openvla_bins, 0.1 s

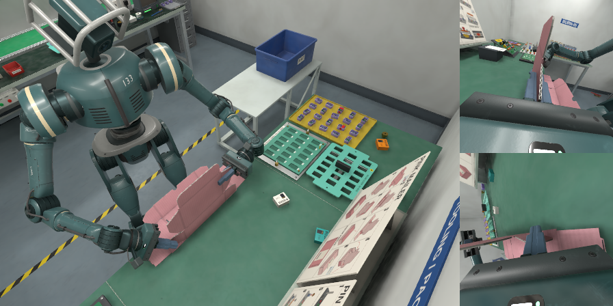R -191 312 963, 81 27 53, -41 89 18, 0. L -36 97 999, -66 59 -47, -75 -47 47, 2. Base. Camera 1755, -6 -67 -74

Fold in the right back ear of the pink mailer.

124 122 133 128 128 128 0 128 128 128 128 128 128 0 128 128 128
